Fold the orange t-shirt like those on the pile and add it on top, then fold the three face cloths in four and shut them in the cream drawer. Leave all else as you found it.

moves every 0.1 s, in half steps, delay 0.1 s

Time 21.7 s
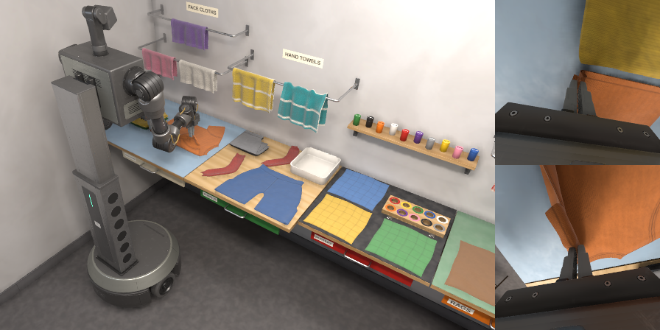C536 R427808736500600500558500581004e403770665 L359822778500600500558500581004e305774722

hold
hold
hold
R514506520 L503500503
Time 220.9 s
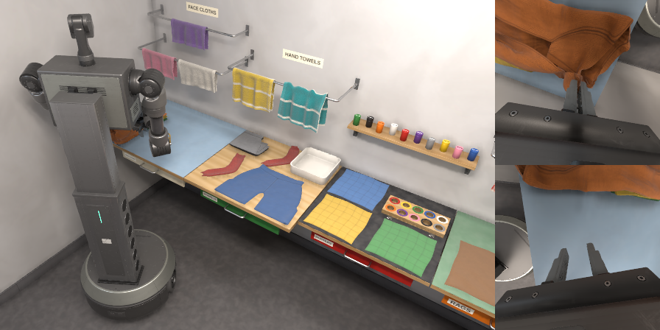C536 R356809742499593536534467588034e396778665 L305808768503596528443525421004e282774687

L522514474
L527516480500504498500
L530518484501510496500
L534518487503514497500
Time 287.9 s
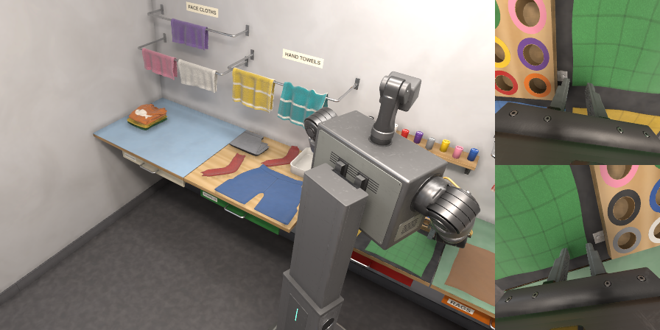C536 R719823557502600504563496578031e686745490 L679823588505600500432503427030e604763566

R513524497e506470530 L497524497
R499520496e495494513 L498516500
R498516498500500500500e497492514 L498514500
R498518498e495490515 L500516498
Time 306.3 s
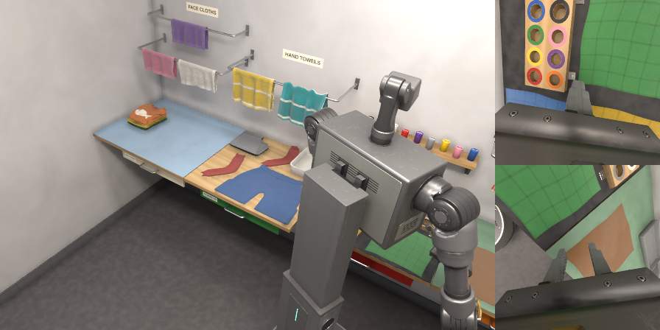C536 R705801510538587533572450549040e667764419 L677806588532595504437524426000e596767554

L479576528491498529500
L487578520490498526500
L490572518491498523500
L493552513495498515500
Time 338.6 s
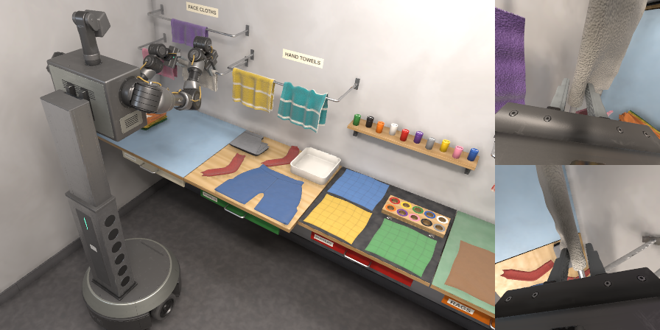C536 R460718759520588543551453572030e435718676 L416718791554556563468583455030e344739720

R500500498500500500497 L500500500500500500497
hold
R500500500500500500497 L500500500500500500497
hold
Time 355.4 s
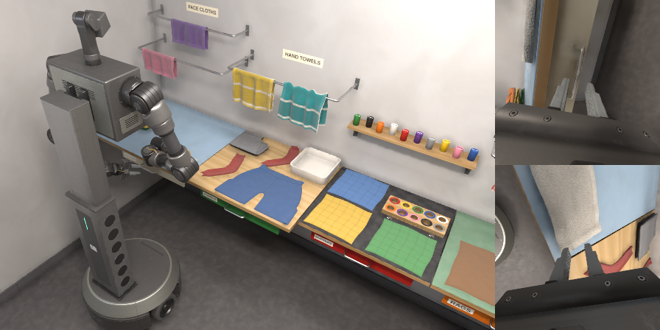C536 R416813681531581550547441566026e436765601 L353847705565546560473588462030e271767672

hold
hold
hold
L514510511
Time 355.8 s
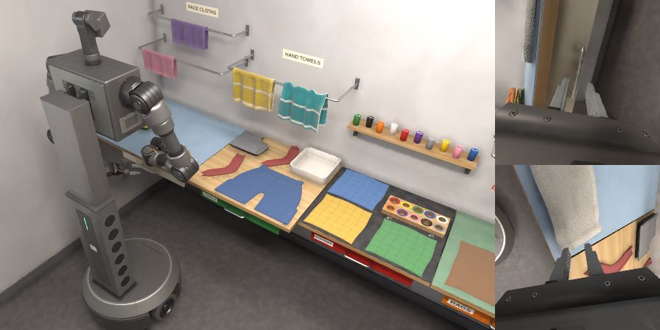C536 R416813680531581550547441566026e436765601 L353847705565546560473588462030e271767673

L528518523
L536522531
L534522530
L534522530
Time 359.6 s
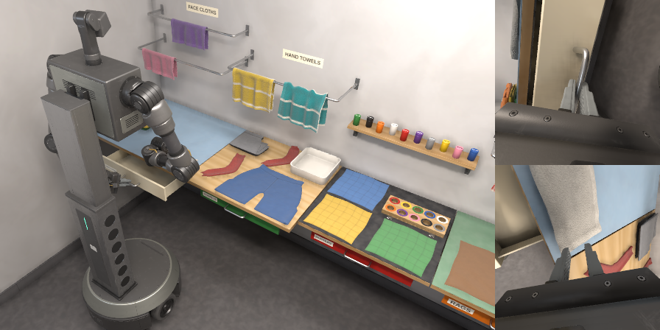C536 R416813681531581550547441566026e436765601 L342854683565545561474589462010e274767655

L461500456
hold
hold
hold
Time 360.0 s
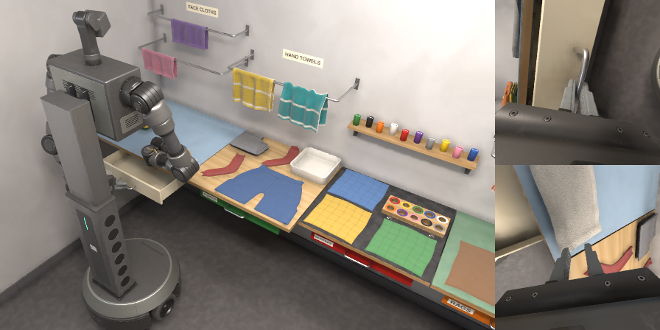C536 R416813681531581550547441566026e436765601 L338854677565545561474589462010e274766650

L481500485
L476500478
hold
hold
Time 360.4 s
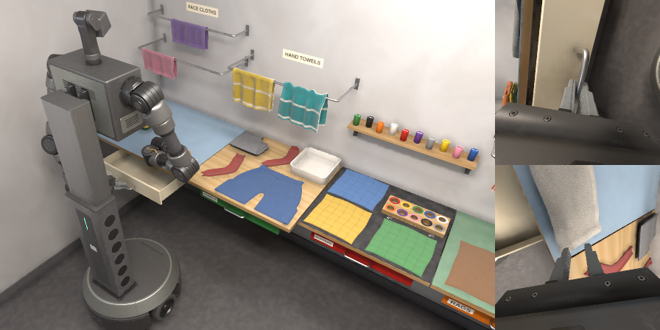C536 R417813681531581550547441566026e436765601 L337854676565545561474589462010e274765649

hold
hold
L478500481
L471500473
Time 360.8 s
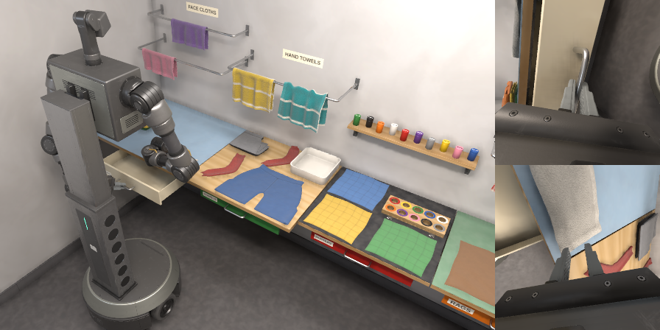C536 R416813681531581550547441566026e436765601 L337854676565545561474589462010e274765649

L467500466
L468500468
L475500476
hold
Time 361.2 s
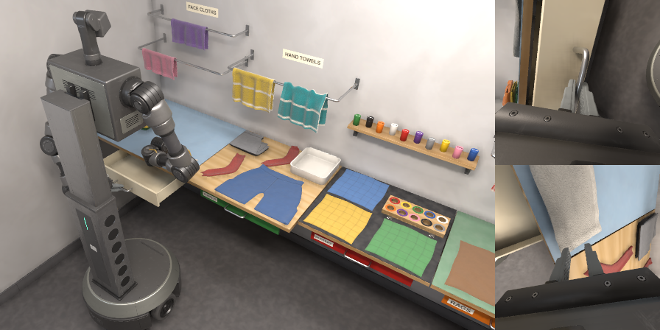C536 R416813681531581550547441566026e436765601 L334854672565545561474589462010e274765646

hold
L473500475
L463500463
L465500463
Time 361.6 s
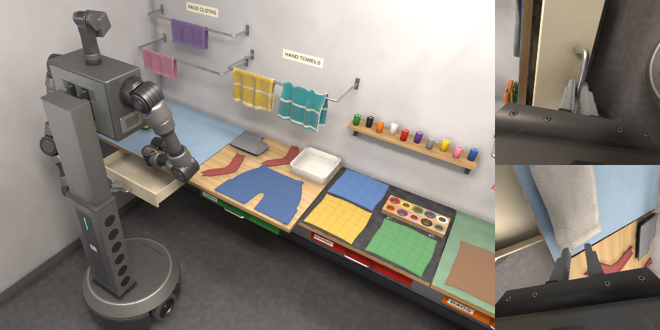C536 R417813681531581550547442566026e436765601 L333854670565545561474589462010e274764645

hold
hold
hold
hold
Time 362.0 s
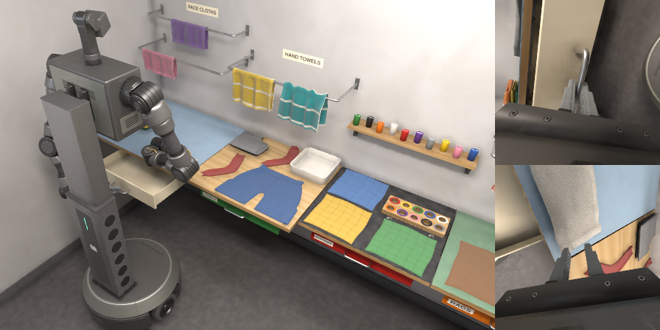C536 R416813681531581550547441566026e436765601 L331854668565545561474589462010e274764642

L473500475
L463500463
L465500465
L476500480
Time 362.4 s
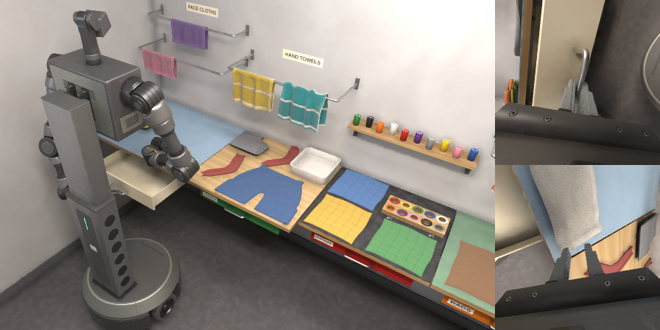C536 R417813681531581550547441566026e436765601 L329854665566545560474589462010e275763640

L482500490
hold
hold
L482500490500500502520
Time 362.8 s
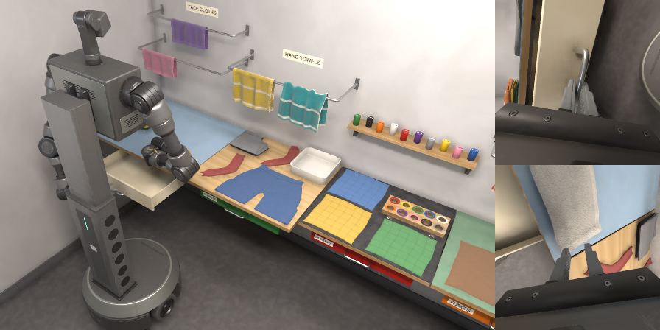C536 R417813681531581550547441566026e436765601 L329854664565545560474589462010e275763639

hold
hold
hold
hold
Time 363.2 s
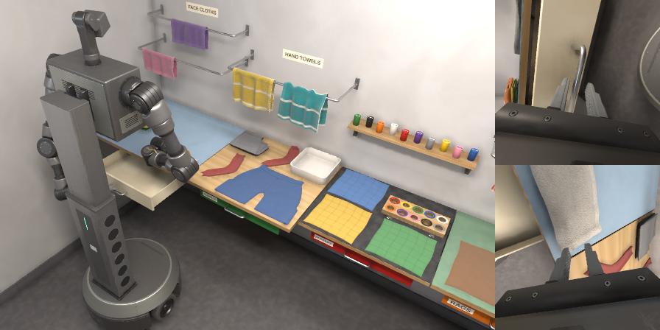C536 R416813680531581550547441566026e436765601 L326854663565546560473588462030e274763638

hold
L494492492
L476476480e467490501
L470458481500498502500e434484522
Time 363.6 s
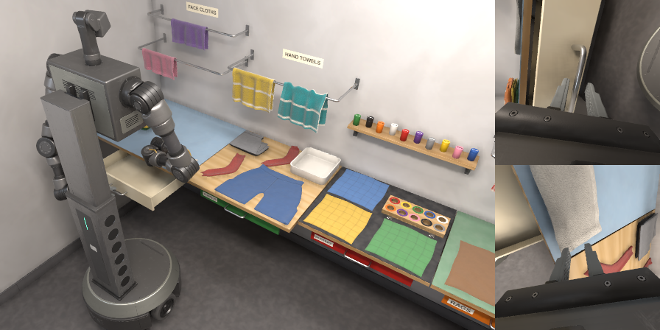C536 R416813681531581550547441566026e436765601 L326853662565546560473588462030e273762638

L481440492497498505500e409482549
L496428499492498508500
L500416502490496510500
L503408505487496511500e416460534
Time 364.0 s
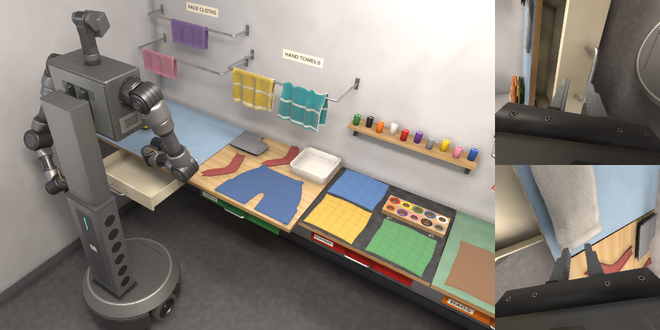C536 R416813680531581550547441566026e436765601 L322841660562551559469585458030e257759646

L517422533494496509500e441470526
L536448566501494504500e476492532
L547466591503492503500e505512542
L548472595503492503500
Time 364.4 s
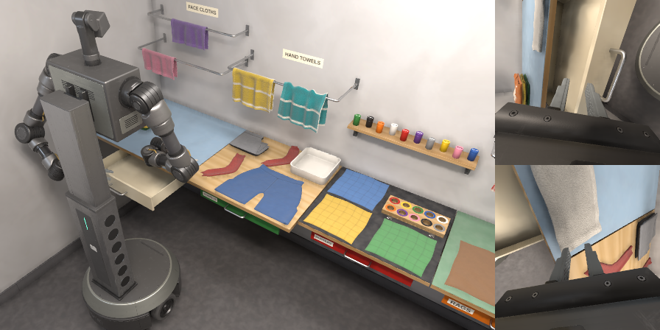C536 R416813680531581550547441566026e436765601 L326827668556557560466582453030e245753653

L546472597505492503500
L545472590505492503500
L545470590503492505500
L545470590503492505515
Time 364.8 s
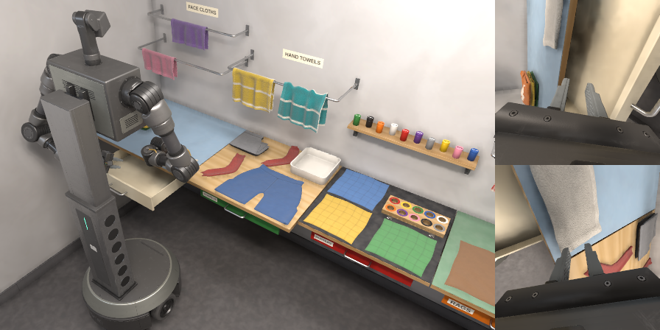C536 R416813681531581550547441566026e436765602 L335822687551557564466582454030e248756661

L538468593503494503500e524514548
L529464597504494501500e516508557
L521460597504496501500e509502561
L519458597504496499500
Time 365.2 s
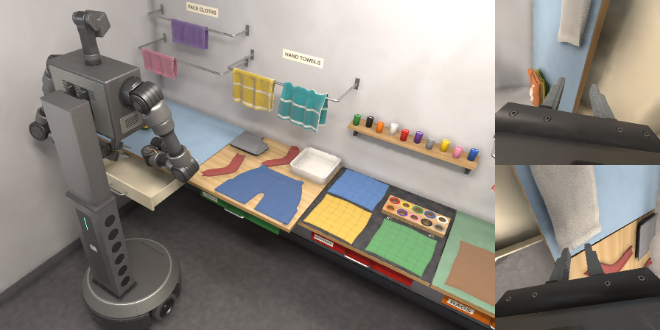C536 R416813681531581550547441566026e436765601 L342815707547557568467582454045e252759671

L520458595504496499500
L521458597
L523460596502496500500
L521460597504496501500
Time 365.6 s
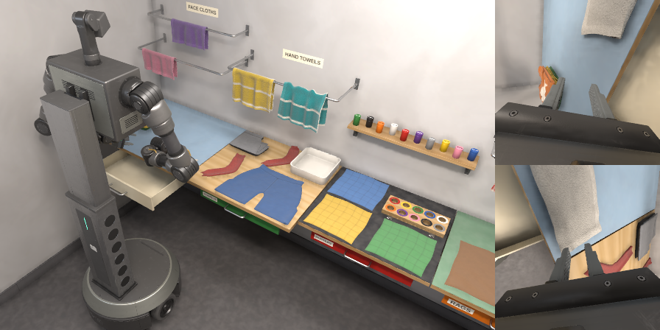C536 R416813680531581550547441566026e436765602 L346806726545555570468583455045e253759683

L521458595e515488569
L520458595504498501500e514482573
L521460595504496501500
L520460595
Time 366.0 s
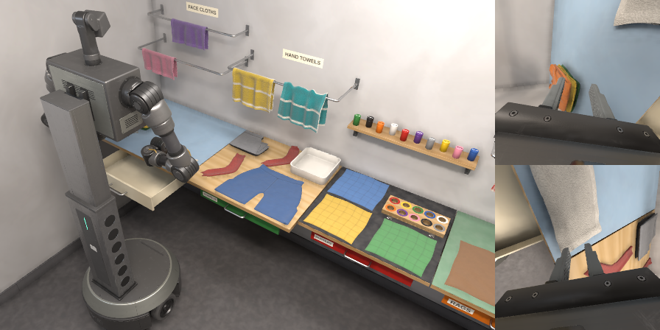C536 R416813681531581550547441566026e436765601 L350798746543554572468584456045e256756696

L514472565502498500500
L506486530
hold
hold
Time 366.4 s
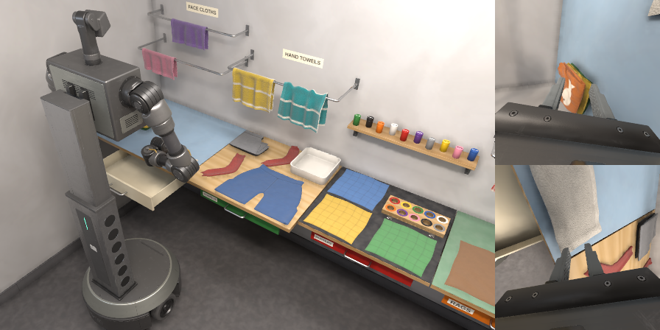C536 R416813681531581550547441566026e436765601 L352794757542553574469585457045e258754705

hold
hold
L500500498
hold
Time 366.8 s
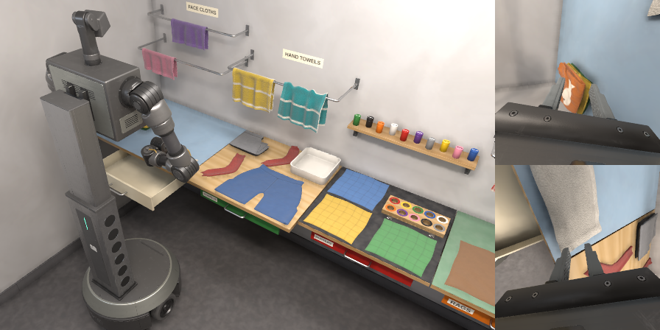C536 R416813681531581550547441566026e436765601 L352793757542553574469585457045e258754705

hold
hold
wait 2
R500500502
R500496508500496498500
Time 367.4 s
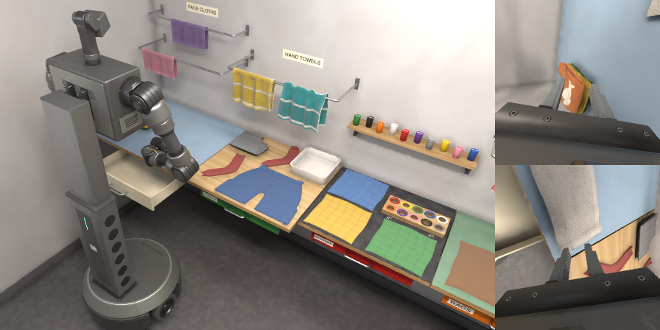C536 R416813681531581550547441566026e436765601 L352793757542553574469585457045e258754705

R499492520503492495500
R498488534506488493500
R495484548509484490500
R493478558511478488500
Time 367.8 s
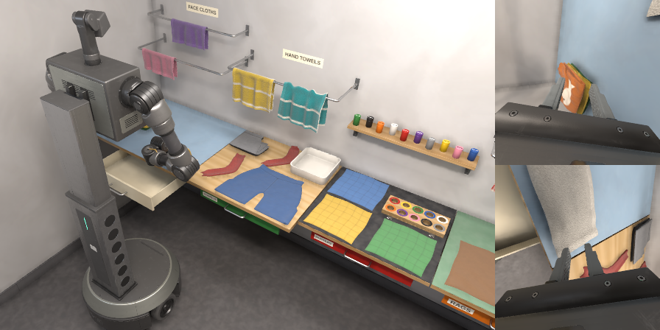C536 R416812684531579553542439567026e437764603 L352793757542553574469585457045e258754705

R487476565511472488500
R484474570511468486500
R477474573512464484500
R469476573512460484500e535480535
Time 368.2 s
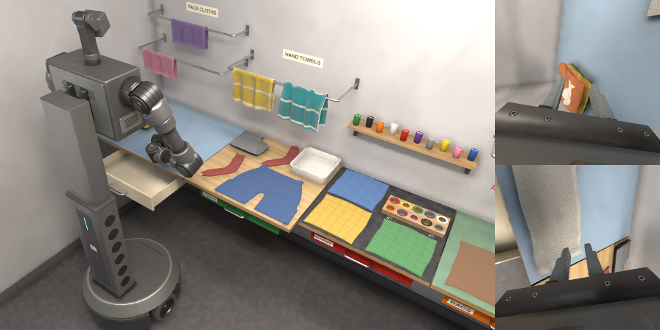C536 R414807697527572564524431568026e441763608 L352793757542553574469585457045e258754705

R463480572512456484500e543474538
R459486564507454485500e543472538
R455492553503450486500e541470538
R455500543501450486500e543468538
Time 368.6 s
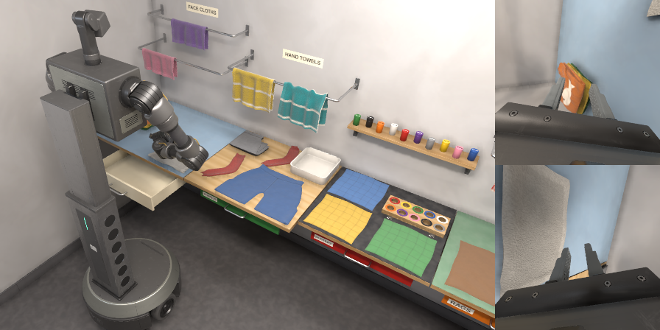C536 R406804711515565575496425566026e447758616 L352793757542553574469585457045e258754705

R460510530497448487500e543464538
R466520515491450488500e543460538
R478528499485452486500e541458538
R489536485478454487500e539456537
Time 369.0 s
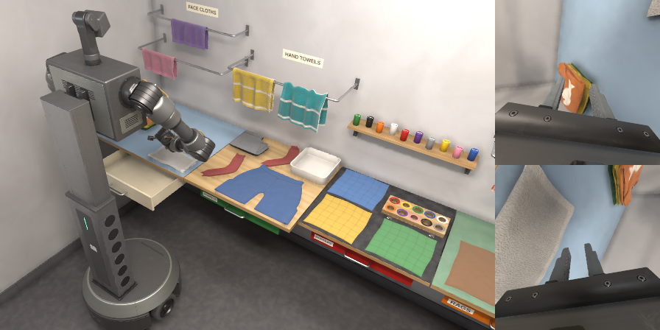C536 R398805718495565576467427561026e455751624 L352793757542553574469585457045e258754705

R504540472474456486500e539456537
R521542464471462485500e537454535
R535540455469466485500e533456534
R546534451467472484500e530456531
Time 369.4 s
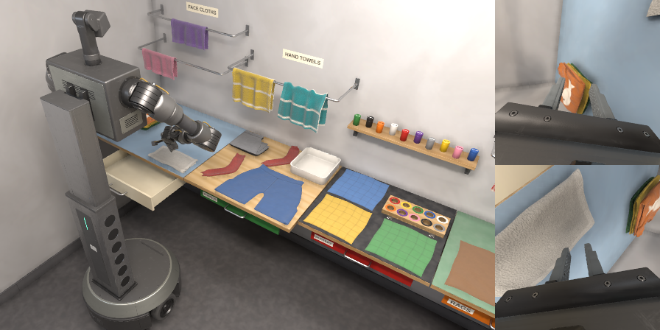C536 R398813713482577561442442557026e462743632 L352793757542553574469585457045e258754705

R555528447467476484500e526458529
R564522445467482484500e523458526
R567516448469486485500
R564510451471488485500
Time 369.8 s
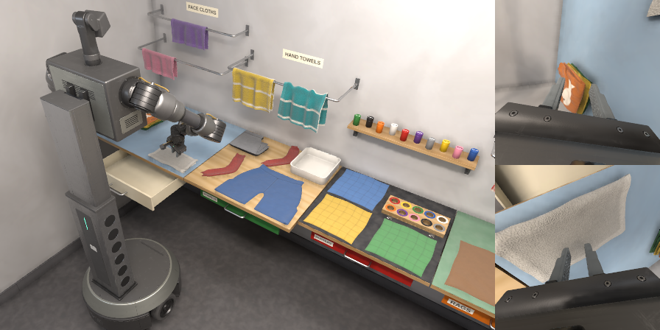C536 R409819704483590539427462557026e467735637 L352793757542553574469585457045e258754705

R559504456473492486500
R554498463476494486500
R544496469482496490500
R532496478487498493500
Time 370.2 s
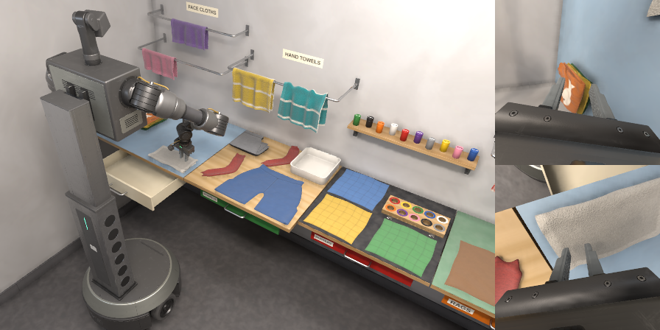C536 R421820695491597521421480557026e470729640 L352793757542553574469585457045e258754705

R520498486493500496500
hold
R502500498498500500500
hold
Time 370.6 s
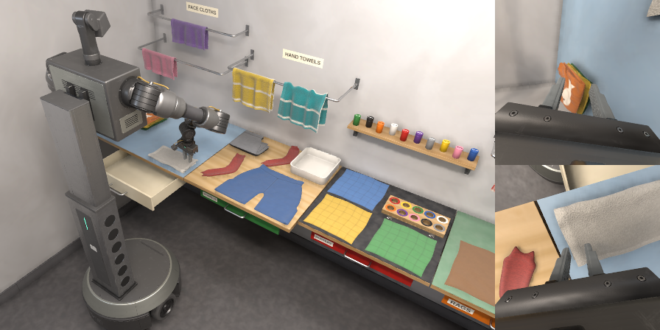C536 R426819692494599516420486558026e471727641 L352793757542553574469585457045e258754705

hold
hold
R500526498500500500510
R500548498
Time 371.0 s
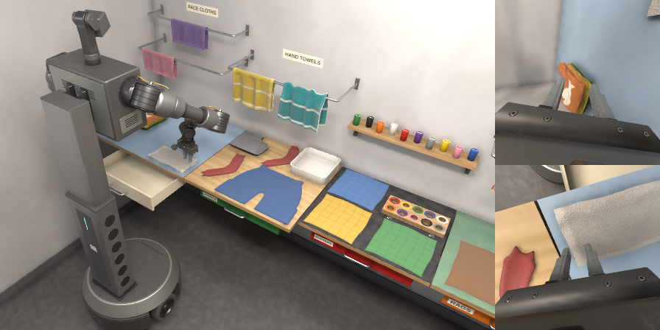C536 R426819692494599515420486558026e471727641 L352793757542553574469585457045e258754705

R499548496
R500530498
R500522500
R500520500
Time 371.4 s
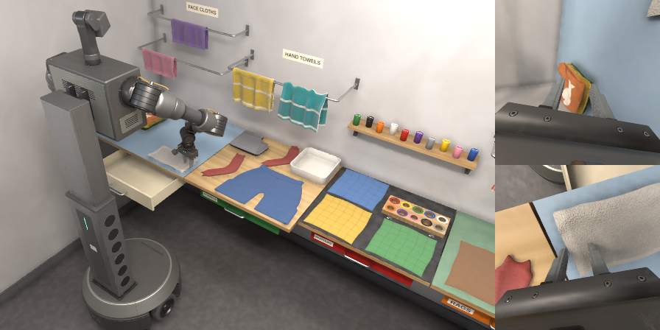C536 R426828692494599515419486558036e469731641 L352793757542553574469585457045e258754705

R500512500
hold
hold
hold
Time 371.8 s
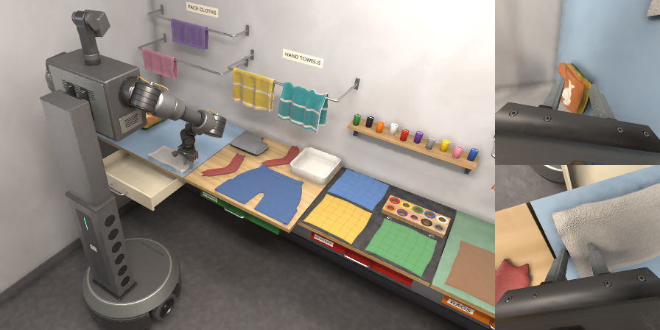C536 R426830692494599515420486558036e468732640 L352793757542553574469585457045e258754705

R498504502500500500496
R495504505
R490504506
R490504508502500500496
R488504509
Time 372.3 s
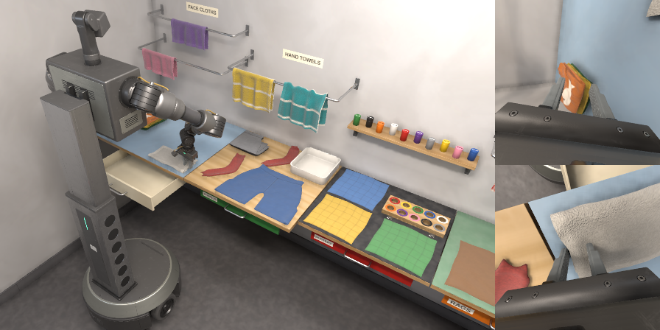C536 R425830692494599515419486558029e467732641 L352793756542553574469585457045e258754705

R490504508500500500496
R490504506
R496502501500500500496
hold
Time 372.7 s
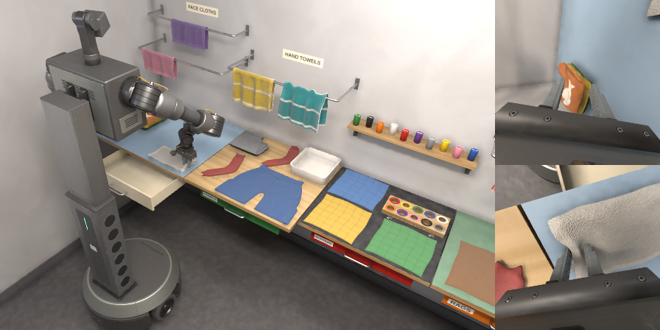C536 R423830694494599515419486558021e466733642 L352793757542553574469585457045e258754705

R500504498500500500496
hold
R500504498500500500496
hold
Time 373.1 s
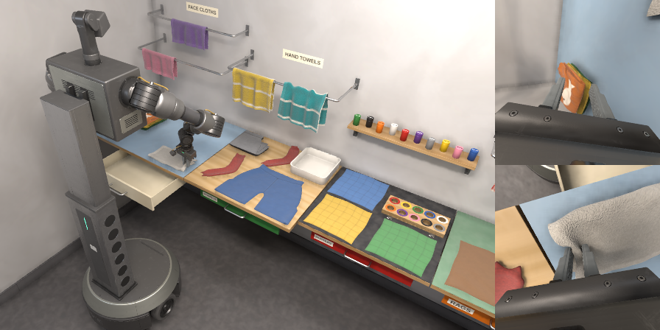C536 R423830694494599516420486558015e466733642 L352793757542553574469585457045e258754705

R502504498500500500496
hold
R502504498498500500497
hold
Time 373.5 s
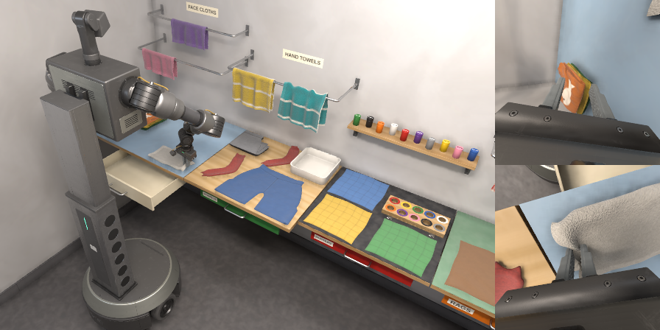C536 R423830694493598516420485558012e466733642 L352793757542553574469585457045e258754705

R502504498498500498497
hold
hold
R500492500500500500500
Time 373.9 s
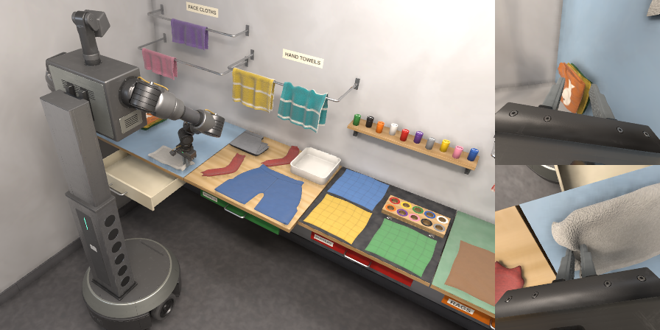C536 R423830694494599515420486558012e466733642 L352793757542553574469585457045e258754705

R498480502
R495472503
R492468506500500500497
R480454514
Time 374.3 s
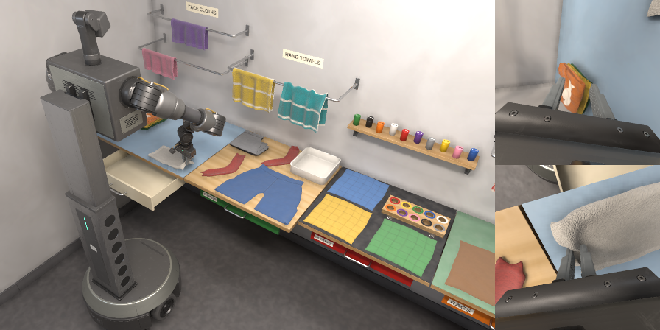C536 R422826694494599516419486558012e467731643 L352793757542553574469585457045e258754705

R466438525
R448434539
R438444547
R438462545
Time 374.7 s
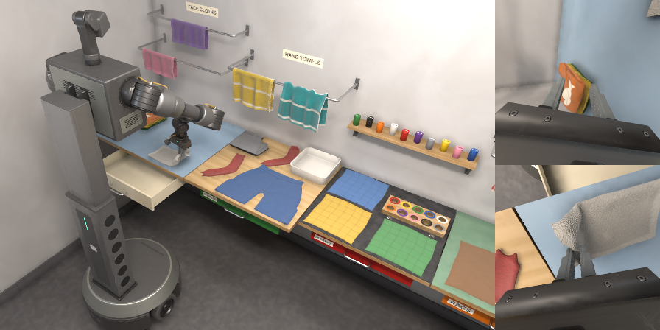C536 R415814700494599516419486558011e465727649 L352793757542553574469585457045e258754705

R448478539e457486554
R456488533
R453490534
R441498544
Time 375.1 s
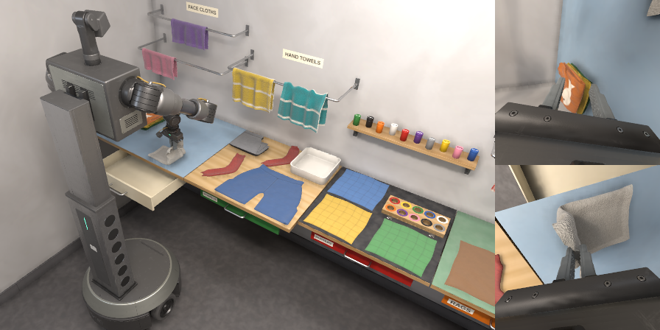C536 R404810707494599515419486558011e456725660 L352793757542553574469585457045e258754705

R426510555
R422528556
R434542549
R453548534
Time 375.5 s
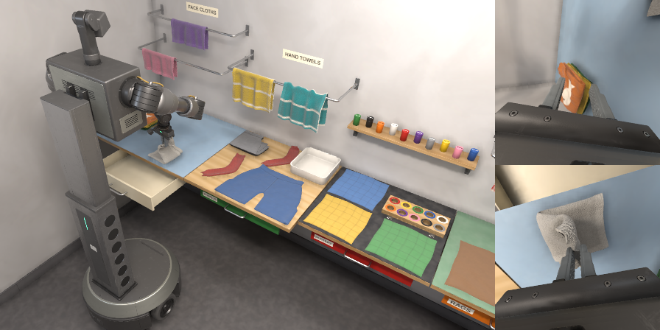C536 R389813718494599515419486558011e441726669 L352793757542553574469585457045e258754705

R470548522
R487538511
R493528505
R498522502
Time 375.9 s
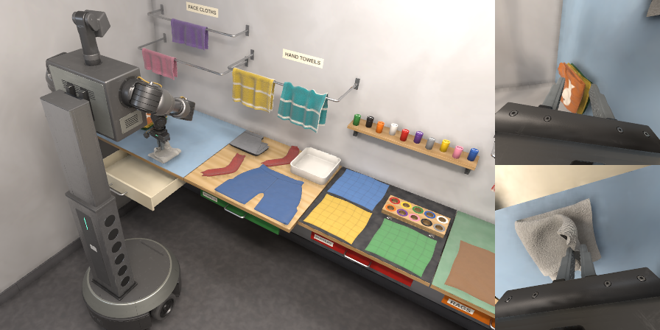C536 R384822722494599515419486558011e429729671 L352793757542553574469585457045e258754705

R498520502
R498512502
hold
hold
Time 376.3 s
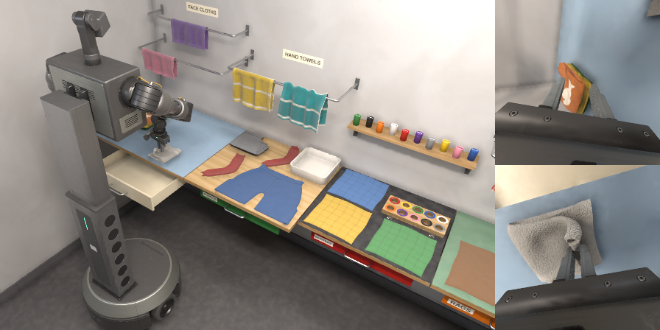C536 R383825722494599515419486558011e427730671 L352793757542553574469585457045e258754705

R502502498
hold
R500502500
R498506502
R493506503500500500512
